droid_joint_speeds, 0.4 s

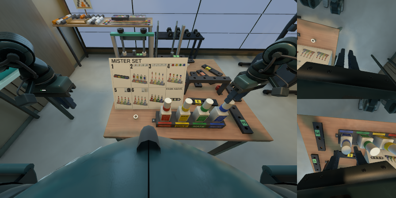R joints 97 78 -95 114 -88 90 -160, 392 -366 208, 1 1 -100, -28 96 1, 44. L joints 100 77 -91 129 -84 94 -128, 339 300 234, 1 0 -100, 1 100 0, 12. Torso joints 385. Base. Head 0 50. Camera 106 0 548, 64 0 -77, 0 -100 0

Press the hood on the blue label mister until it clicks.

[-0.14, 0.00, -0.06, 0.01, -0.11, -0.17, 0.01, 0.60, 0.00, 0.00, 0.00, 0.00, 0.00, 0.00, 0.00, 0.89, 0.000, 0.000, 0.000, 0.000, 0.00, 0.00]
